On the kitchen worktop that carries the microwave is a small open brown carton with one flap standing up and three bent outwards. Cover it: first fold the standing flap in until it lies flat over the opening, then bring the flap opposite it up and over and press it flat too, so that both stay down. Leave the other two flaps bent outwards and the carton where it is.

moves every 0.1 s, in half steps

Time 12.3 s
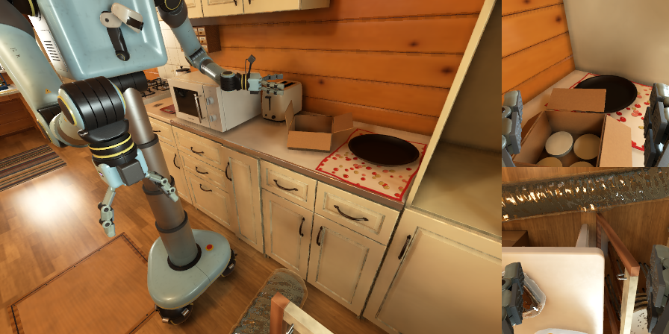C533 R445581334500600501566500575104e387549383 L534562497599506492491517402104e435539566

hold
L517510512495494507500
L541528530489482521500
L568544546483470535500
L580554554480462546500
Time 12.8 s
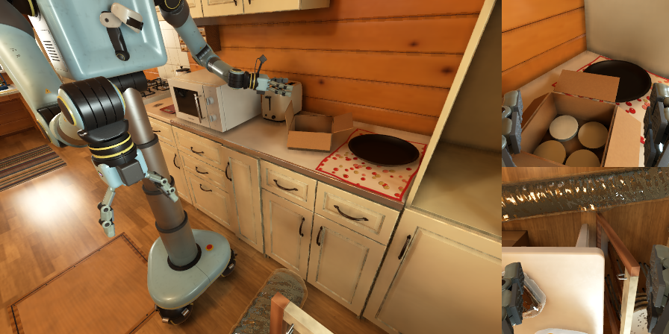C533 R445581334500600501566500575104e387549383 L544568504597523505503508400104e443538566

L583558560478454553500
L576556561477450560500
L562548555474450563500
L545536546471450565500
L526524534468452565500
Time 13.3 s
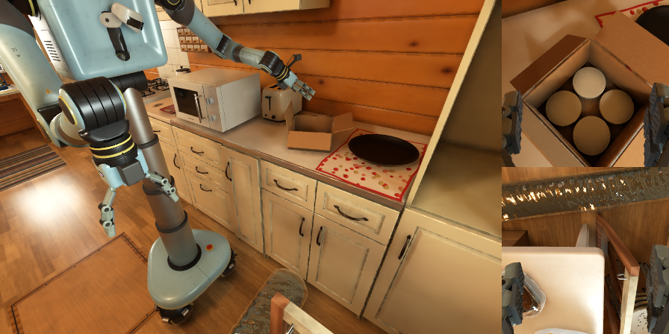C533 R445581334500600501566500575104e387549383 L561581518563571530544499410104e470531560

L511510520464454567500
L500502508470466550500
L499498501484484523500
hold
hold
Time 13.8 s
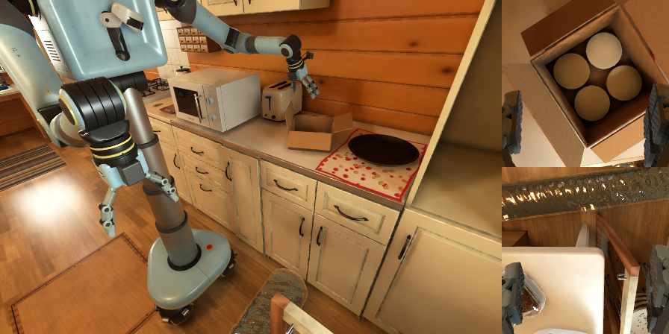C533 R445581334500600501566500575104e387549383 L562582520535590527561500421104e481525556

hold
hold
L469508504497492497460
L439518510495486494460
L423522514495482491460
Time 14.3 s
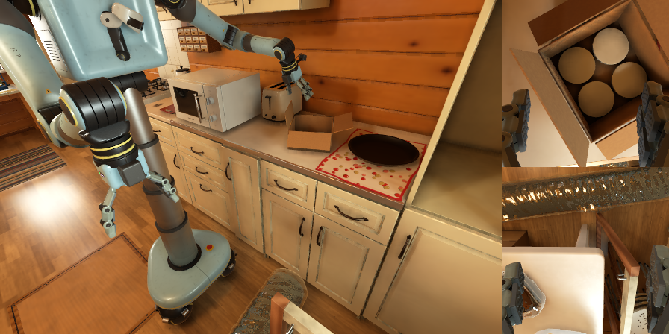C533 R445581334500600501566500575104e388549383 L554584521536589527566496425088e479522561

L426526514493480493460
L436536510495480494462
L453548505495482494500
L487554495495486494500
L522552488496490496500
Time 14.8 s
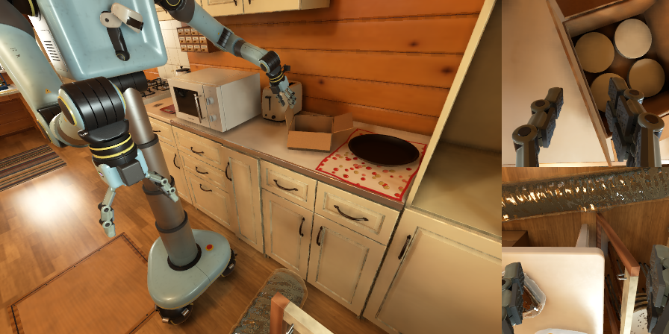C533 R445581334500600501566500575104e387549383 L543594523538588528575489435043e472524565

L552534479
L567514476500498500500
L572510474
L567522476
L559540478
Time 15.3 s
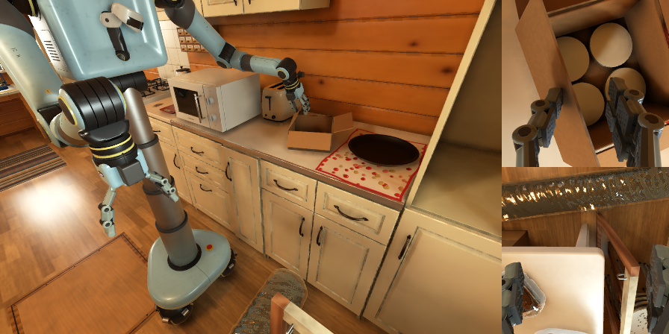C533 R445581334500600501566500575104e387549383 L560601517536589529577488437043e474540547

L550550481
L533554486
L519548491
L507540496
L501530499
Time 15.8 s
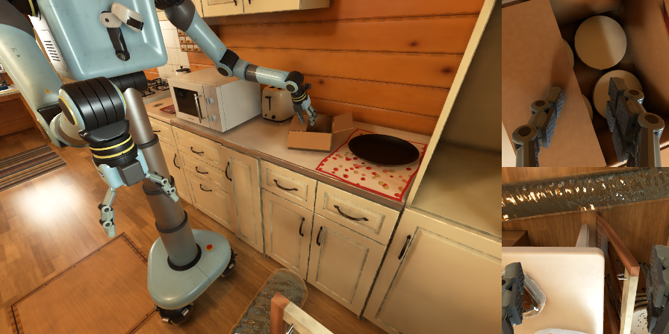C533 R445581334500600501566500575104e387549383 L567613515537588529577488437044e476546532

L500516500500502500500
L500510497500504500500
L506486486511508500500
L511464471525516501500
L522456453540526501500
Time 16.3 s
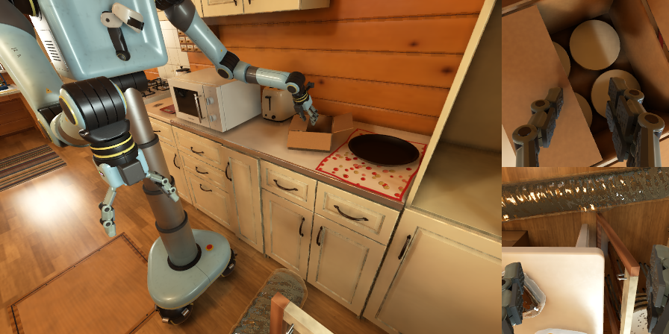C533 R445581334500600501566500575104e387549383 L568610511539584537571498430043e476547528

L526464440550532500500
L531474433555532503500
L532480432558528506500
L535482432559528508500
L531484436553526508500
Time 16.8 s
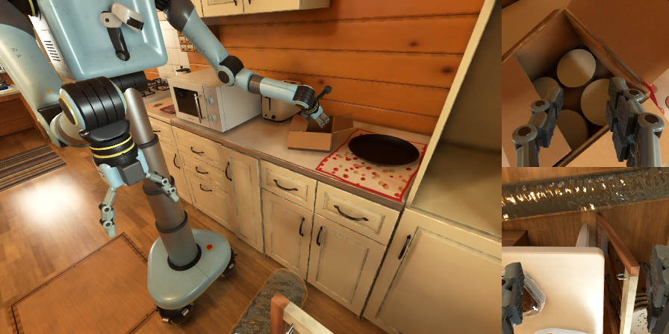C533 R445581334500600500566500575104e388549383 L577604495547562562551538423043e481547497

L519488458534518504500
L506492483
L501498501503502500500
hold
hold
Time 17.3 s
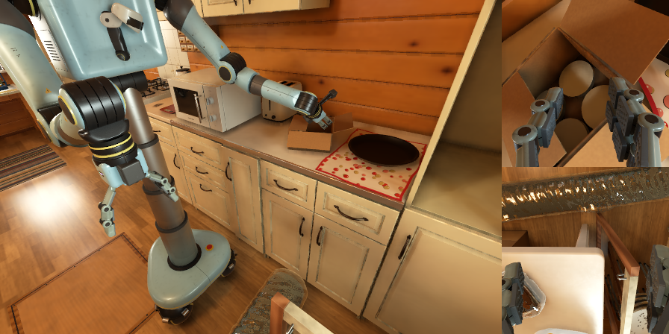C533 R445581334500600501566500575104e387549383 L578603492550556566546547425043e484543488

hold
hold
R499504501 L499498501e497510506
R499510501 Le495518507
R499516501e500516500 Le495522510
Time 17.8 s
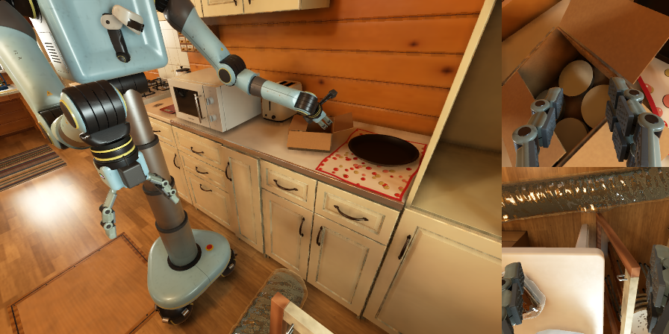C533 R445583334500600501566500575104e387550383 L578603492550557566546547425043e483545489

R500518500e500518500 Le495524510
R500522500e500522500 Le495528510
R499524501e500528500 Le497534511
R499528501e500532500 L500498503e497536511
R499532501e500534500 L500498503e498540513
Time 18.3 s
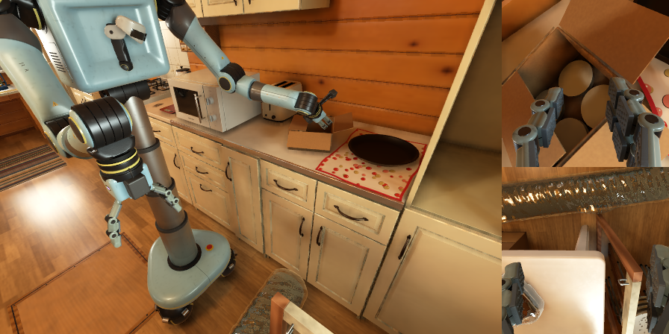C533 R445590334500600501566500575104e387557383 L578603492550557566546547425043e482553491

R500536500e500536500 Le498540513
R500538500e500540500 Le500542511
R500542500e500542500 L500498500e501544510
R500542500e500544500 Le501544510
R499544501e500544500 Le503544509
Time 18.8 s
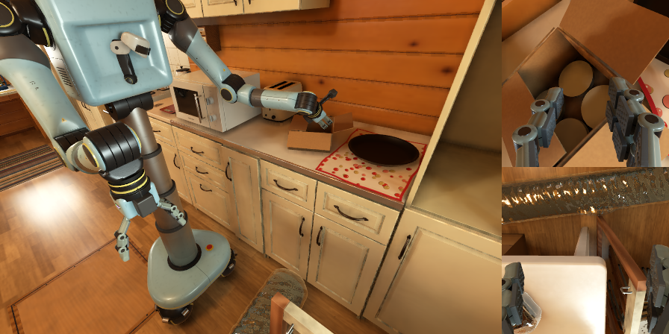C533 R445601334500600501566500575104e387567383 L578603491550557566546547425043e482564494

R499544501e500544500 Le504542507
R499548501e499544501 L500498503e504540507
R500548500e499544501 L501498501e505538506
R500548500e499544501 Le507538505
R500544500e500544500 Le507538505
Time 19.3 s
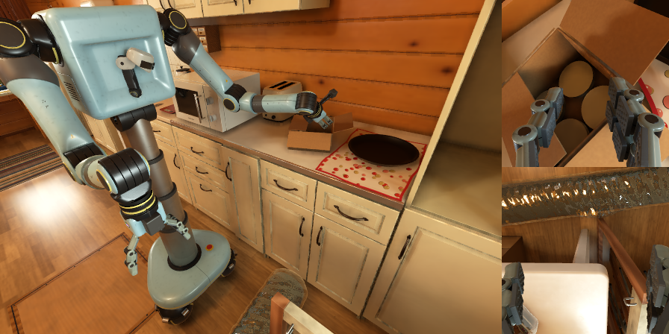C533 R445613334500600501566500575104e387578383 L578603491550557566546547425043e483574496

R500542500e500544500 Le507538505
R499542501e500544500 Le508538503
R499542501e500544500 Le508538503
R497540500e500544500 Le508538503
R499536499e501544499 Le510536502
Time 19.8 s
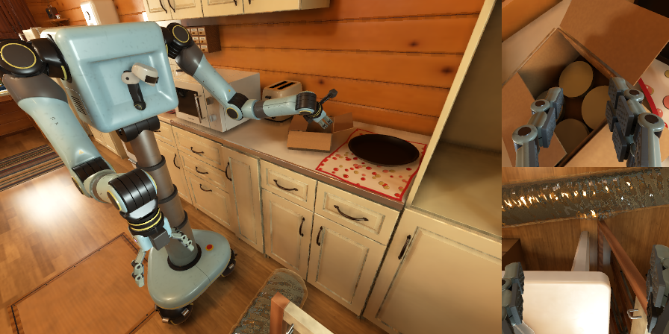C533 R444624334500600501566500575104e387590383 L578603491550557566546547425043e485584497

R500534500e503542497 L501500501e511536500
R500532500e503542497 Le511536500
R500528500e501536499 Le510530502
R500524500e501528499 Le508522500
R500520500e500520500 Le506516500
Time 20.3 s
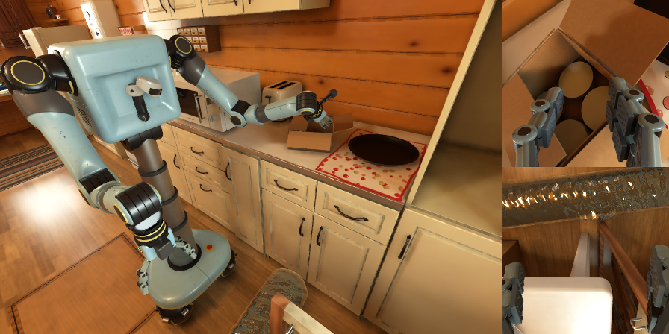C533 R445631334500600501566500575104e388600382 L578603492550557566546547425043e487593497

R499518501e500516500
R499512501e500512500
R499508501e500508500
hold
hold
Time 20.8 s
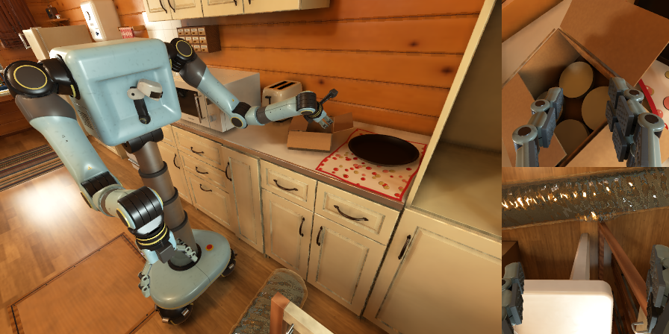C533 R444634334500600501566500575104e388602383 L578603492550557566546547425043e488595497

R500500500
hold
hold
L521508478524514502500
L541514453548526505500
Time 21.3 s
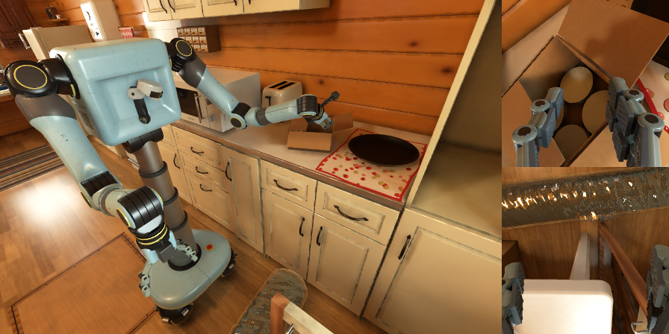C533 R445634334500600500566500575104e388602383 L581604489553550568542555428043e488595495

L551520434562534508500
L555518433563536507500
L560516453559534505500
L567512478551530505500
L566510512531520504500
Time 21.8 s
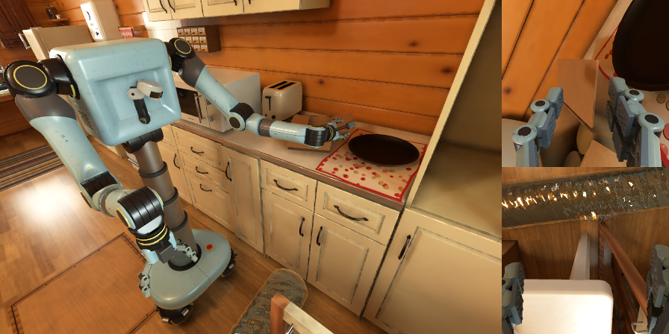C533 R445634334500600501566500575104e388602383 L595608478568520571523585453043e489589479

L561510539
L557508553
L550502554497500500500
L529484544488492492500
L506466530475482482500
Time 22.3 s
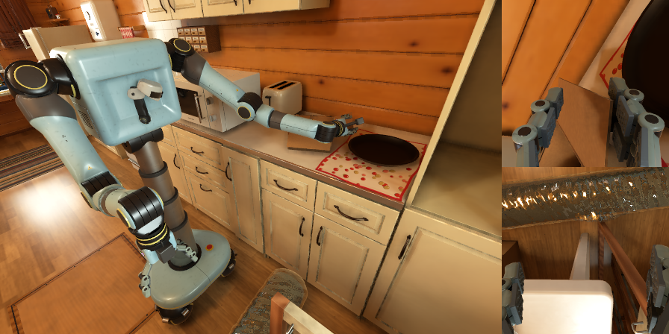C533 R445634334500600501566500575104e388602383 L608608490568518571525585454043e498580481

L486458521464472473500
L477460516456464467500
L473466515450460464500
L470470514450458464500
L465476516450460464500
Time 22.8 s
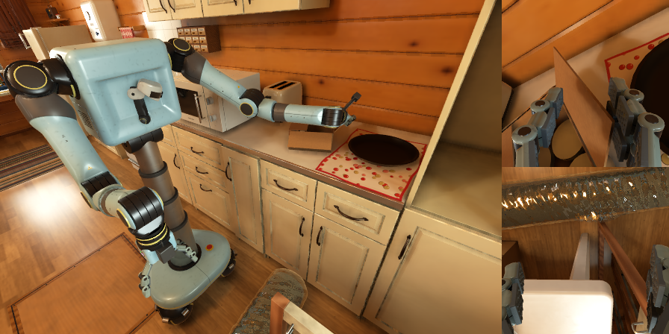C533 R445634334500600501566500575104e388602383 L602599494551531580564549440043e500576481

L461478517450460464500
L456486517452458466500
L454490515452458466500
L453494514453462467500
L451498518453468473500
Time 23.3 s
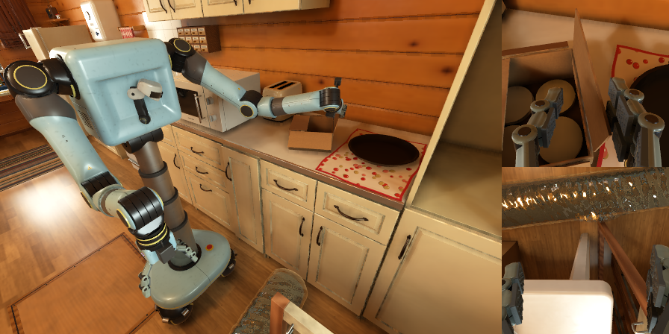C533 R445634334500600501566499575104e388602383 L591596497538552577590501455043e500580487

L447504525459490489500
L445510529466516504500
L446522531470532514500
L452532531467538517500
L462546530468540519500
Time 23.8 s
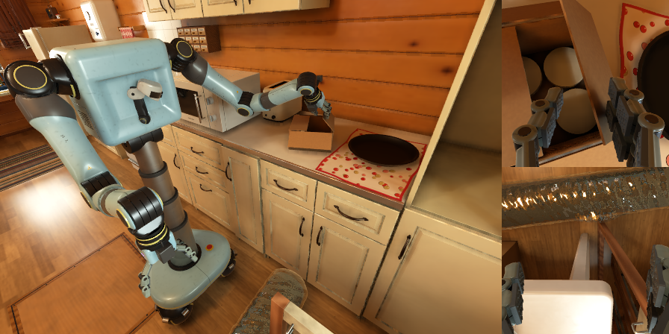C533 R445634334500600501566499575104e388602383 L578601503546574549580490441043e494588516

L469554526470538517500
L478556518475530515500
L487550509483520511500
L494542505490510507500
L497532503
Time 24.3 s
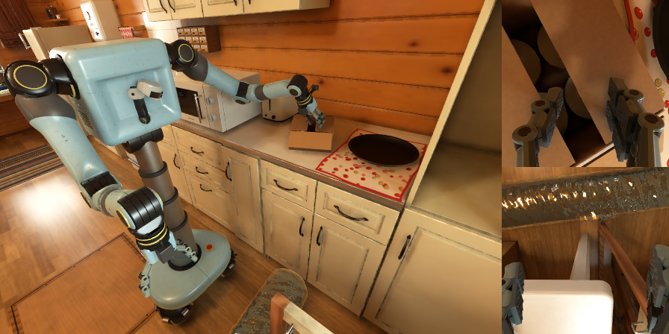C533 R444634334500600501566499575104e388602382 L574613506546584527568486428043e489582541

L499518501
hold
hold
L497512503
L497506503
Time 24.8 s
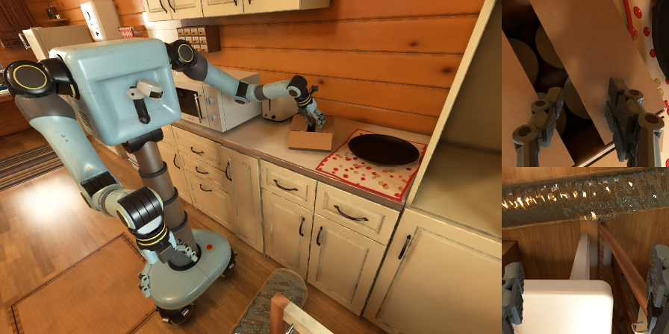C533 R445634334500600501566499575104e388602383 L574614506547584526568485428043e489582542

L496476501
L492440500503502503540
L475414488501502501540
L454412474499502499540
L436424464492506491540
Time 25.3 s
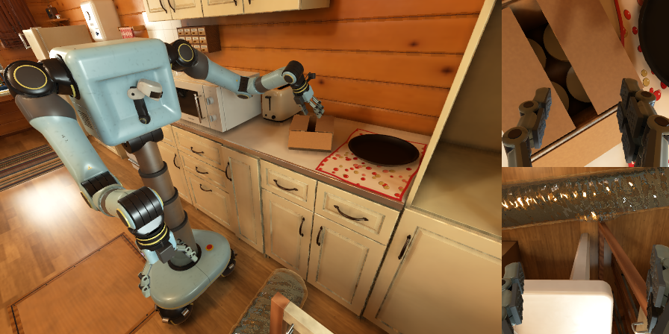C533 R445634334500600501566500575104e388602383 L569600503547585526567485427064e492577544

L428436458486510485540
L428448458484514482500
L436458461484514482500
L459476473489510491500
hold
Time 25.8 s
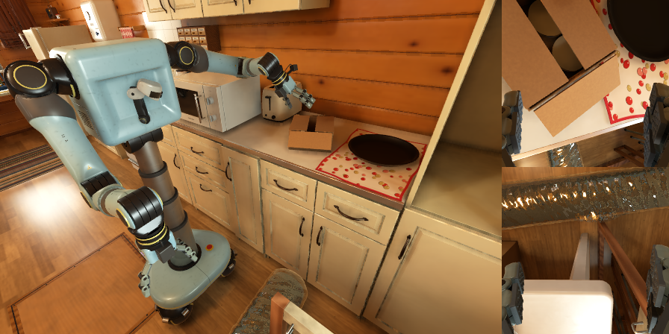C533 R444634334500600501566499575104e388602383 L553587493560579510556468423104e491556560

hold
hold
hold
L497498500
hold
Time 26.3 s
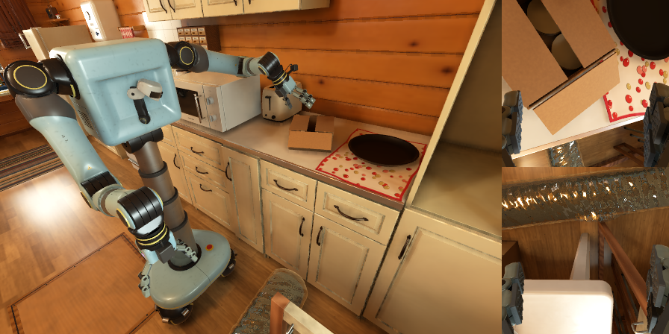C533 R445634334500600501566500575104e388602383 L553587493559580510556468423104e492556561

hold
hold
hold
hold
L500500500
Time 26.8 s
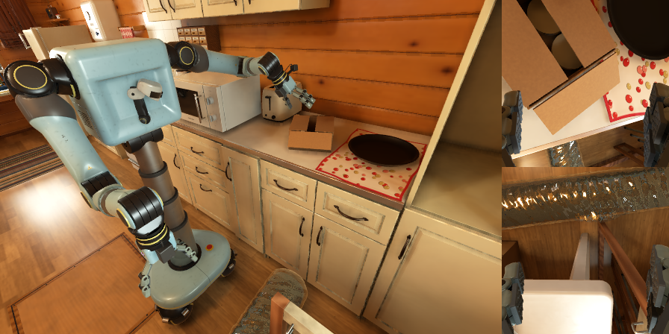C533 R445634334500600501566500575104e388602383 L553587493559580510556468423104e492555561

hold
hold
hold
hold
hold
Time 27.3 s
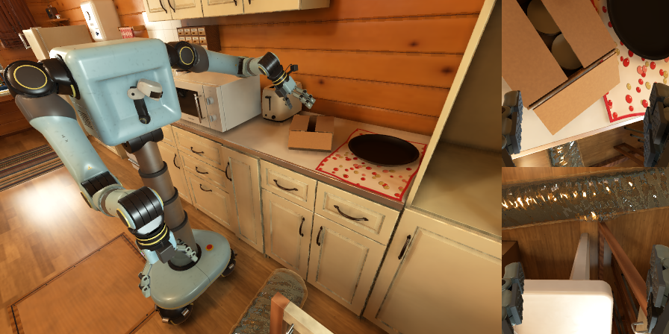C533 R445634334500600501566500575104e388602383 L553588493559580510556468423104e491556561

done
